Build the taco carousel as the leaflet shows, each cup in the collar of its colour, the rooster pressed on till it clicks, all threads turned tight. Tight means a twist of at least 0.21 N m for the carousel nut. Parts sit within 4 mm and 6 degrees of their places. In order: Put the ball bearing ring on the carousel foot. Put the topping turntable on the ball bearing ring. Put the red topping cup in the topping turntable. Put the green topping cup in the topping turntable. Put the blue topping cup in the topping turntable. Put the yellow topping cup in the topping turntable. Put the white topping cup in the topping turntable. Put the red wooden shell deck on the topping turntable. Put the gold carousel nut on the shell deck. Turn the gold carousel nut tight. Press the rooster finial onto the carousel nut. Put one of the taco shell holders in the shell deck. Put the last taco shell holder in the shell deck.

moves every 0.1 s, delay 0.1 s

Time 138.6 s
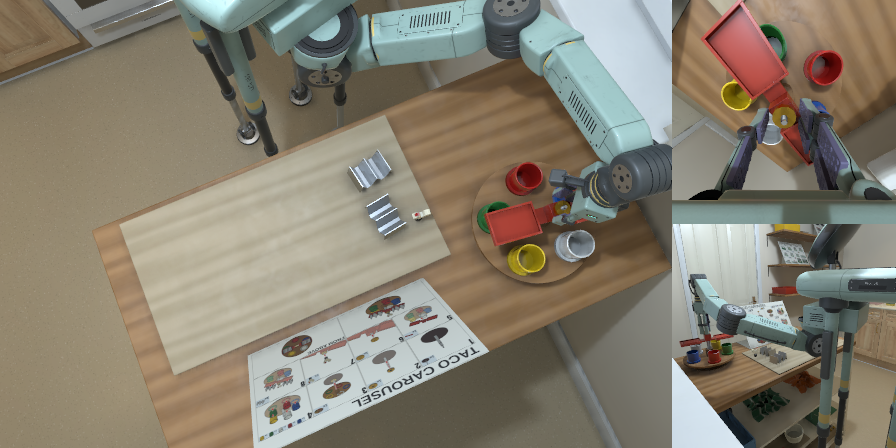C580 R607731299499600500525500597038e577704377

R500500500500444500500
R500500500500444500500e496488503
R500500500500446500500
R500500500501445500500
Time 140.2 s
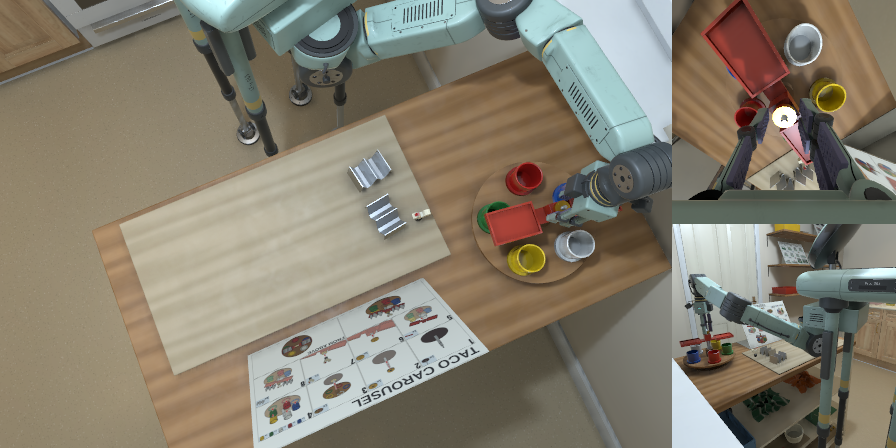C580 R607731300499600500479500402038e572692379

R500501500500445500500e500500500
R500500500501444499500e500502500
R500500500501445500500
R500500500500446500500e500499500
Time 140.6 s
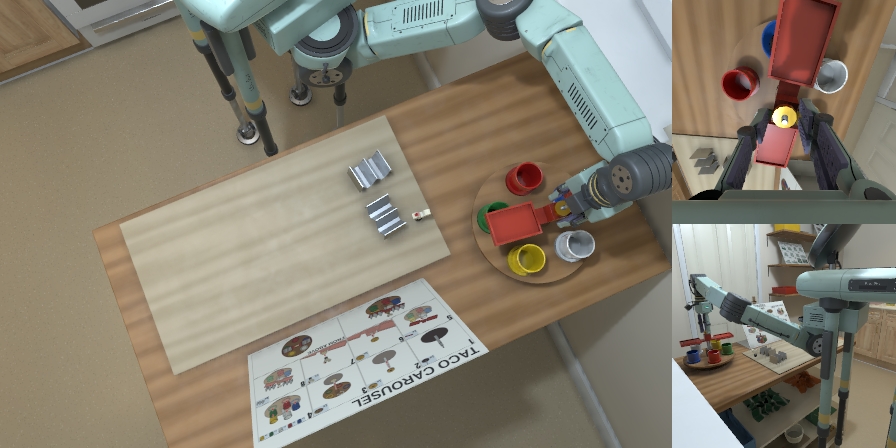C580 R607731299499600501564501423038e572692379

R500500500500447500500e501502500
R500500500500457500500
R500500500500471500485
R500499500500495500500
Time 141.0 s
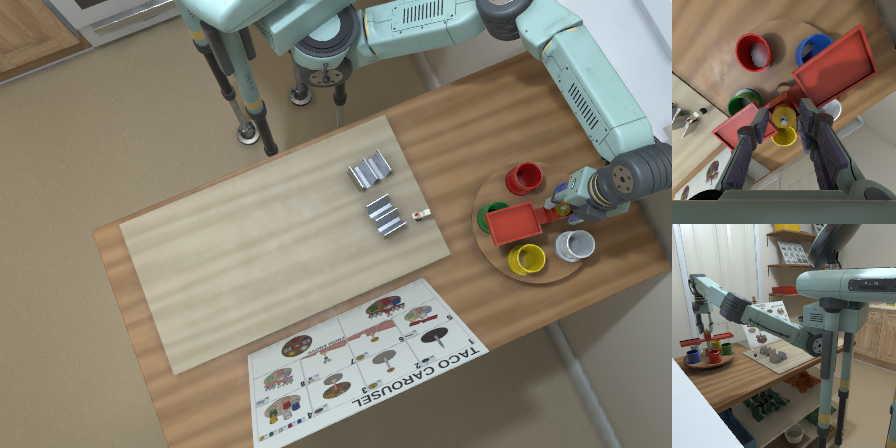C580 R607731299499600500596501471038e572692379

R500500500500516500500
R500501500500535500500
R500501500500548500500
R500501500500555500500
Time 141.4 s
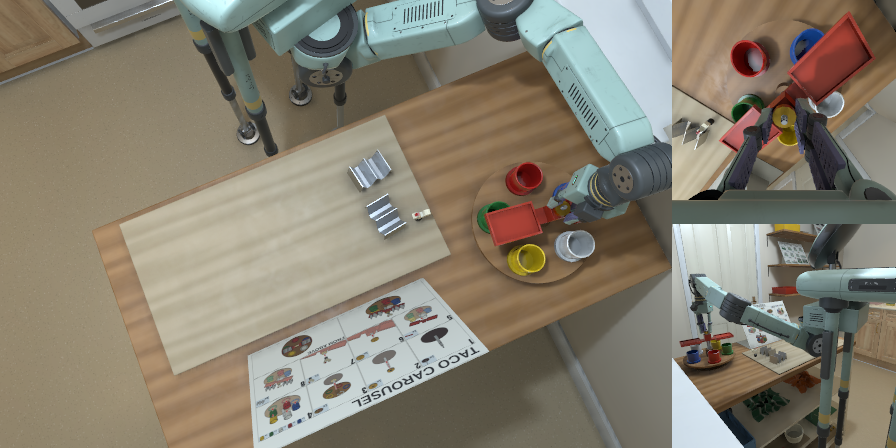C580 R607731300500600501577501436028e573694379

R499501500500556500500
R499501500500555501500
R499501500499555501500
R499501500499554501500
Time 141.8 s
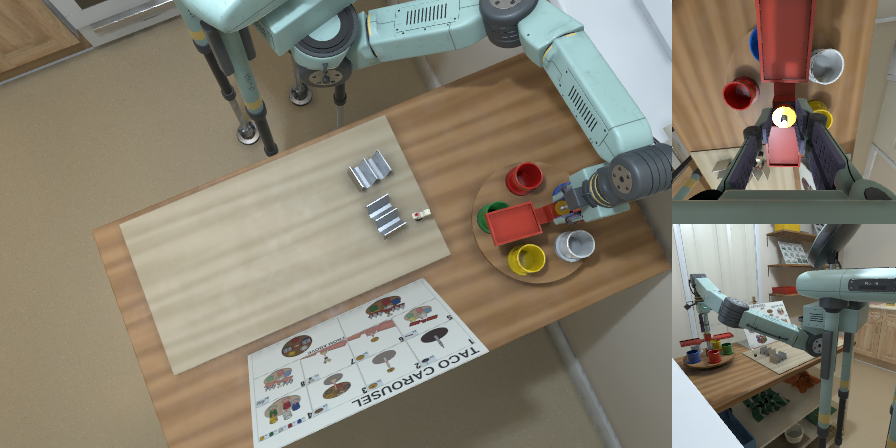C580 R607731299500600500509500400028e575698379

R499501500500556500500
R499501500500556500500
R499501500500555501500
R499501500500555501500
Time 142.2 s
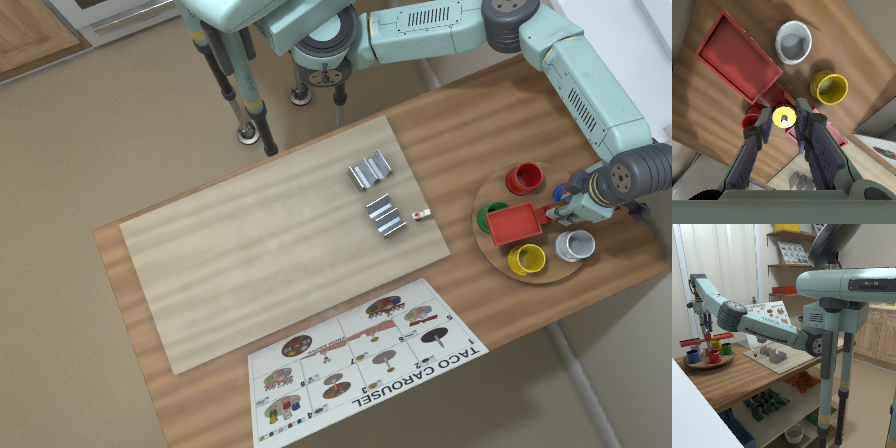C580 R607731299500600500443500418028e576701378

R499501500500555501500
R499501501499555501500e500500502
R499501501499555501500
R499501501500555501500
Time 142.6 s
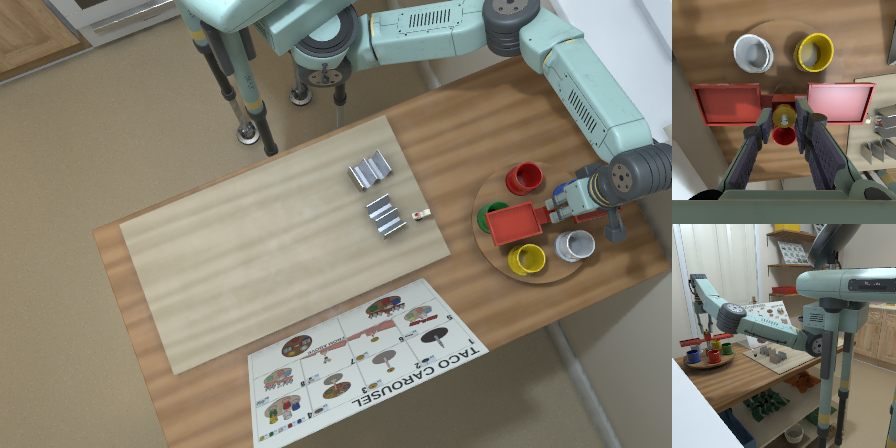C580 R607731299500600499401500484028e577703378

R499501501500555500500e501501500
R499501501500555500500e499496501
R499501501500555500500
R499501501500554500500
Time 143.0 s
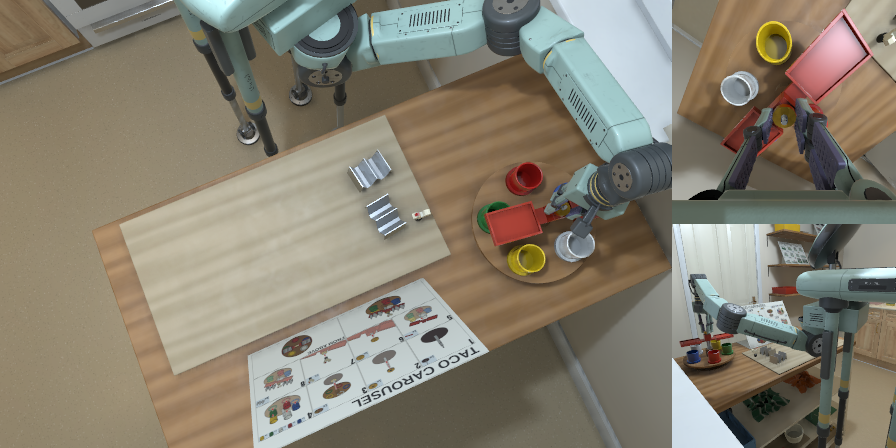C580 R607731299500600500426500567028e577703378

R499501501500555501500e500498499
R500501501500555501500
R500501501500555500500
R500501501500556500500
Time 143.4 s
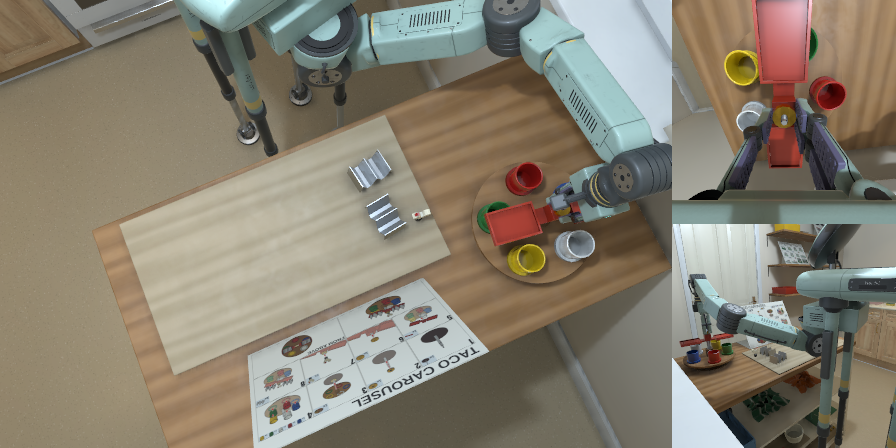C580 R607731299499600500495500600028e577703377

R500501501500556500500e498495502
R500501501500555500500
R500501501500553500500
R500501501500543501500
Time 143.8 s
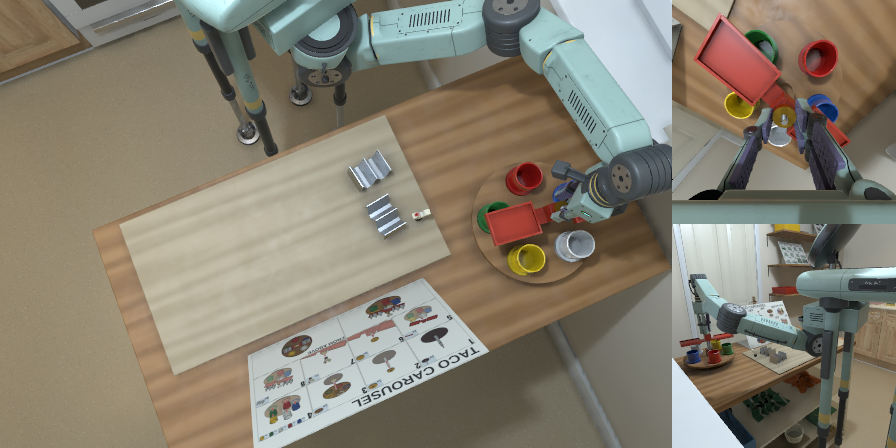C580 R607731299499600500561500580028e577703378

R500501500500530501500
R500501500500516500500
hold
hold
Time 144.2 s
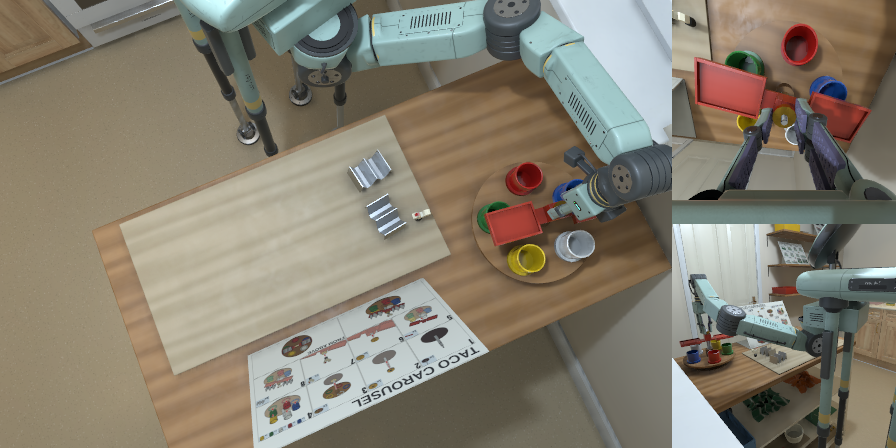C580 R607731299499600501586500552028e577704377

R500501500500490500510
R500501500500478500500
R500501500500463500500
R500499500500452500500
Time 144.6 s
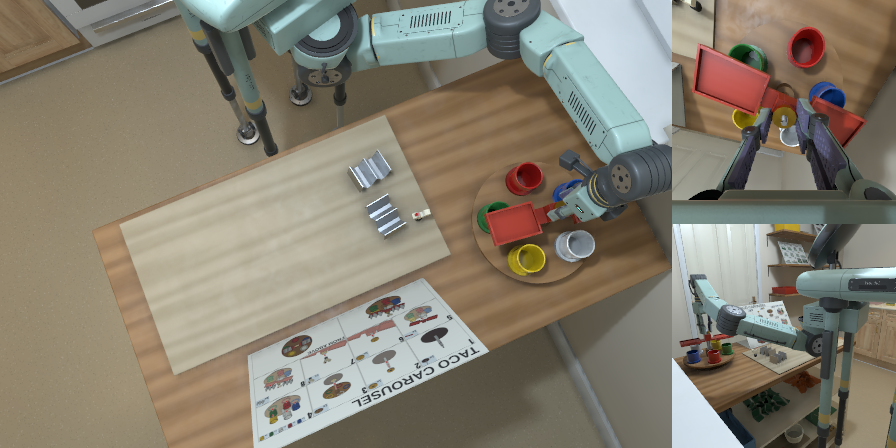C580 R607731299499600500567500574038e577704377

R500499500500446500500e496489503
R500500500500445500500
R500500501500446500500
R500500501500446500500
